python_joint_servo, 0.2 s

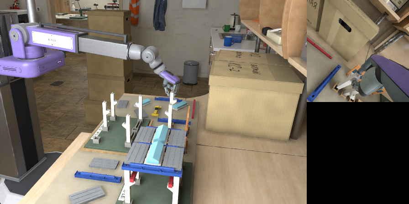R joints 4 86 252 9 -50 -14, 889 -22 197, 0 0 -100, 99 12 0, 0, tips 15 33 122, 16 59 122, 7 32 71, -8 28 66, -16 31 57. Torso joints 695. Base. Camera 1152 -1245 673, -26 89 -38, 96 29 2
arm.servo_j([0.069, 1.508, 0.252, 0.148, -0.874, -0.247])
arm.gripper.move(0.000)
arm.move_thumb(0.015, 0.033, 0.122)
arm.move_index(0.016, 0.059, 0.122)
arm.move_middle(0.007, 0.032, 0.071)
arm.move_ring(-0.008, 0.028, 0.066)
arm.move_little(-0.016, 0.031, 0.057)
torso.move(0.695)
base.move(0.000, 0.000, 0.000)

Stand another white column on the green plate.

arm.servo_j([0.082, 1.583, 0.241, 0.149, -0.951, -0.250])
arm.move_thumb(0.018, 0.049, 0.116)
arm.move_index(0.019, 0.043, 0.117)
arm.move_middle(0.007, 0.032, 0.070)
arm.move_ring(-0.008, 0.028, 0.064)
arm.move_little(-0.017, 0.030, 0.058)
